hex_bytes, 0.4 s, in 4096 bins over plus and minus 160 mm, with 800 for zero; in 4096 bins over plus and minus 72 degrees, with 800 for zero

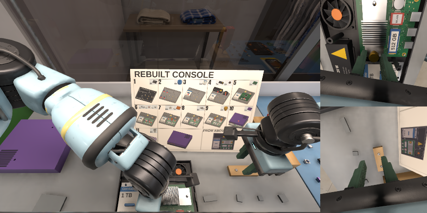R 238 409 156, 0 100 0, -2 0 100, 34. L -16 466 91, 0 100 0, -20 0 -98, 29. Base. Head 0 47. Camera 521, 0 74 68, 100 0 0

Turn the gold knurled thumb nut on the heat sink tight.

800800800800800800B148057FA8008037F53EEC51800800800800800
